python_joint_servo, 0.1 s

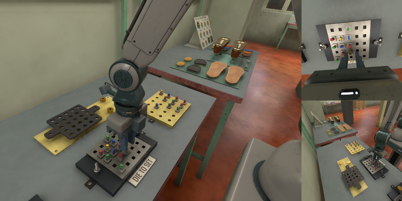R joints -10 29 8 126 -9 26 19, 444 113 70, 0 0 -100, 10 -100 0, 22. Torso joints 545. Base. Camera 209 360 448, 48 -69 -55, -78 -62 9
arm.servo_j([-0.174, 0.498, 0.132, 2.196, -0.149, 0.456, 0.328])
arm.gripper.move(0.022)
torso.move(0.545)
base.move(0.000, 0.000, 0.000)

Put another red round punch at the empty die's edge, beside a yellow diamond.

arm.servo_j([-0.084, 0.447, 0.147, 2.214, -0.138, 0.491, 0.242])
